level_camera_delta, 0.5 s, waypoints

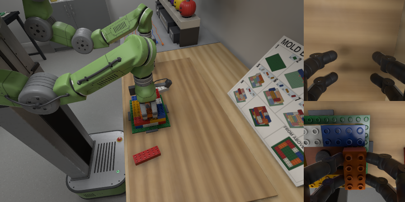R -54 460 391, 0 100 0, 18 0 -98, 25, tips 18 -19 145, 18 21 145, -18 21 145, -18 -20 145. L -61 487 772, 0 100 0, -16 0 99, 49, tips 19 33 146, 18 -33 147, -18 -33 147, -18 33 146. Base. Camera 1356, -7 72 69, 100 9 0

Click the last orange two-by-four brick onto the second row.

R500519500500500500485t500530483i500456473m500456472r500544473 L500500500500500500499t500499499i500500500m500500499r500501499 B500500500
